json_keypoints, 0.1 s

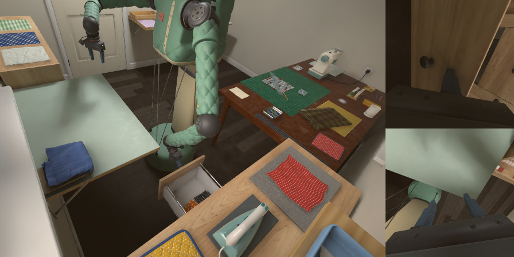R 495 -255 1011, -1 0 -100, 58 -81 -1, 66. L 278 497 533, -1 80 -59, 0 59 80, 0. Base. Camera 837 1038 1663, -53 -50 -69, -78 61 16
{"right": {"points": [495.6, -254.8, 1131.0, 469.8, -219.6, 1011.3, 519.5, -289.4, 1010.8]}, "left": {"points": [279.2, 400.7, 604.1, 277.7, 503.1, 540.7, 277.8, 491.2, 524.7]}, "base": [0.0, 0.0, 0.000]}

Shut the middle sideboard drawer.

{"right": {"points": [495.4, -253.9, 1131.3, 469.8, -218.9, 1011.5, 519.4, -288.6, 1011.1]}, "left": {"points": [279.3, 428.2, 602.9, 277.5, 531.6, 541.2, 277.6, 519.9, 524.9]}, "base": [0.0, 0.2, 0.000]}
